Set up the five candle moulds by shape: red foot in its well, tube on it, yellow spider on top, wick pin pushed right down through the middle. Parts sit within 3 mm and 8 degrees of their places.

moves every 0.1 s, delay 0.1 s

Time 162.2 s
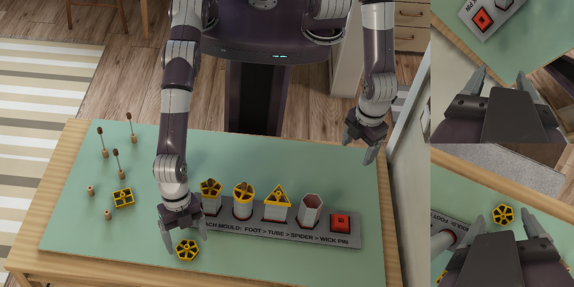C549 R484773403514595471409500458080e481689483 L594742452500600500447500585070e587637503

R500523501
R500519501
R500512501499500500460
R500505502499500500460
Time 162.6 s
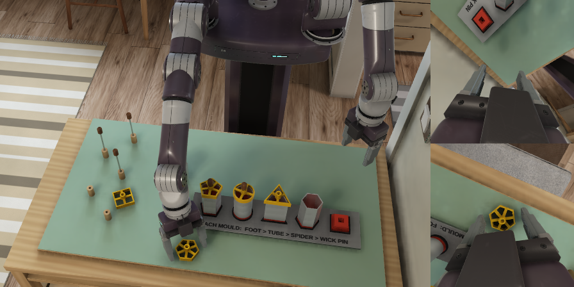C549 R484782403514595471409500458079e481699483 L594742452500600500447500585070e587637503

R500502502500500500460
R500500502500500500490
R500500502500500500490
R500500502500500500490
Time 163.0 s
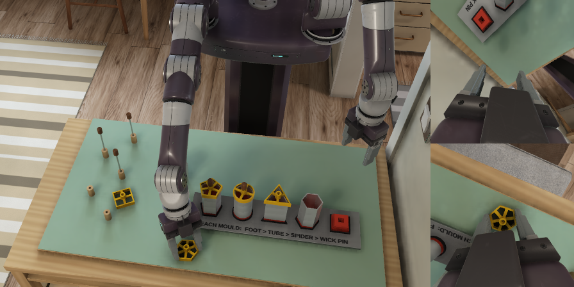C549 R484783403514594470409500458054e481701484 L594742452500600500447500585070e587637503

R500499502
R500494502
R500486502
R502472502
